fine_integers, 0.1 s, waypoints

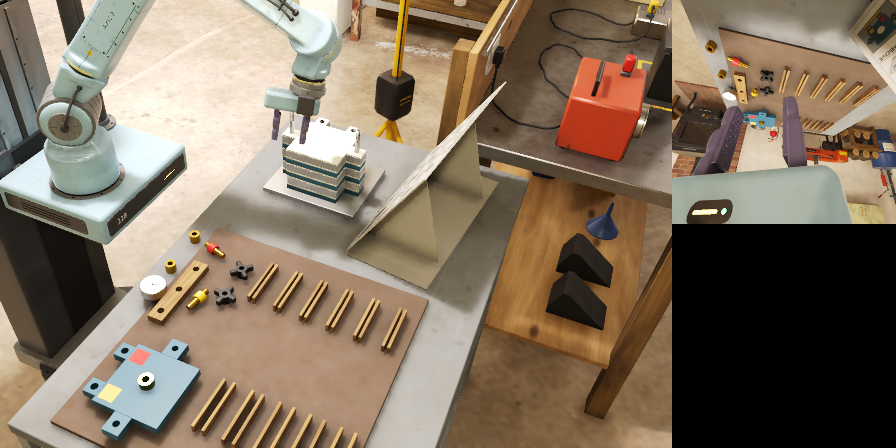R 556 92 237, -3 -28 -96, 91 39 -14, 42. Base. Camera 1027 -869 962, -28 69 -66, 91 40 4
55579,9242,23711,16210,25070,-3887,4247,0,0,0

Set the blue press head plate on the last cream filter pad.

55967,-1521,20711,13585,27935,-3706,4247,-6,42,0
